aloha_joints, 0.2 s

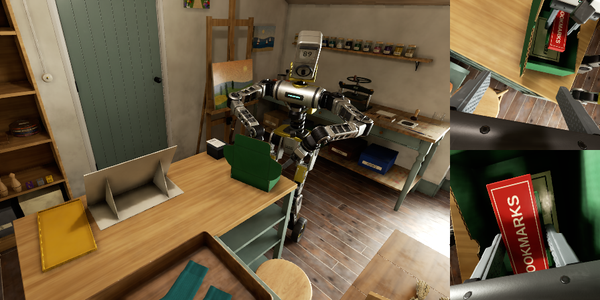R joints 84 14 -104 79 90 -69 -28, 470 -11 86, -1 10 -99, 100 5 0, 54. L joints 84 44 -81 70 114 -79 -63, 544 192 229, 0 -54 -84, -100 -5 4, 92. Torso joints 457. Base. Camera 1560 549 845, -71 -51 -48, -60 80 4
[1.471, 0.764, -1.418, 1.228, 1.997, -1.380, -1.093, 0.83, 1.465, 0.251, -1.812, 1.386, 1.565, -1.200, -0.483, 0.49, 0.457, 0.000, 0.000, 0.000]

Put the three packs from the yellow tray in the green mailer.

[1.468, 0.755, -1.415, 1.215, 1.993, -1.374, -1.102, 0.81, 1.389, 0.227, -1.833, 1.326, 1.514, -1.143, -0.501, 0.47, 0.458, 0.000, 0.000, 0.000]
